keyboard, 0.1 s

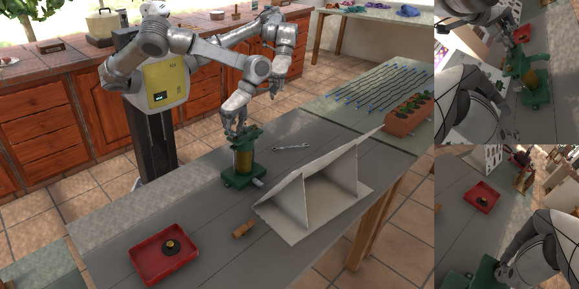R 45 543 849, 0 100 0, -81 1 -58, 1, tips 17 39 134, 17 63 135, 7 49 68, -11 47 60. L 209 499 1066, 0 100 0, 34 0 94, 12, tips 15 -31 134, 16 -70 135, 7 -47 80, -11 -43 71. Base. Camera 765, -2 57 82, 100 3 0

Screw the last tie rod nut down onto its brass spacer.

R> x1
